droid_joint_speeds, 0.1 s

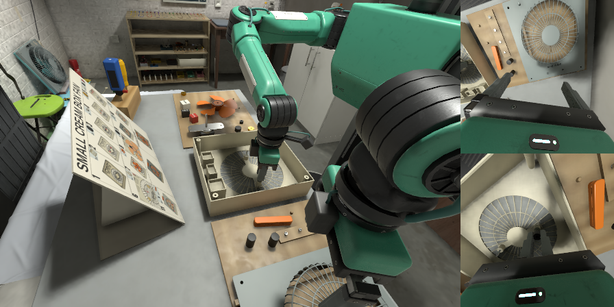R joints 92 6 -106 85 -86 75 -72, 570 73 853, 0 0 -100, 51 86 0, 14. L joints 94 46 -84 78 90 -99 -3, 687 351 1015, 0 1 -100, 57 82 1, 110. Torso joints 587. Base. Camera 874 393 1302, -39 -64 -66, -89 45 8

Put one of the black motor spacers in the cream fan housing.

[-0.03, -0.02, -0.01, -0.05, -0.02, -0.02, -0.02, 1.00, 0.00, 0.00, 0.00, 0.00, 0.00, 0.00, 0.00, 0.00, 0.000, 0.000, 0.000, 0.00]
